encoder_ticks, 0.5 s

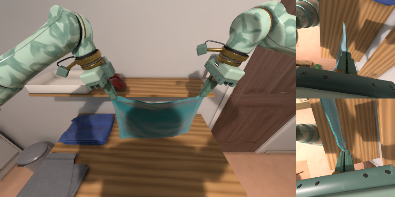R joints 115 50 -89 104 -106 109 -70, 448 -204 1314, 14 21 -97, 99 0 14, 2. L joints 94 37 -62 104 141 -126 25, 440 126 1308, 13 -26 -96, 99 3 12, 3. Torso joints 470. Base. Head 0 36. Camera 117 0 1524, 81 0 -58, 0 -100 0
3352,2617,1039,3226,837,3289,1252,2,3113,2466,1343,3235,3657,616,2327,3,470,0,0,2048,2048,2452

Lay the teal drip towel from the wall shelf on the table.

3345,2623,1064,3240,822,3308,1255,0,3187,2496,1257,3254,3644,713,2273,1,428,0,0,2048,2048,2454
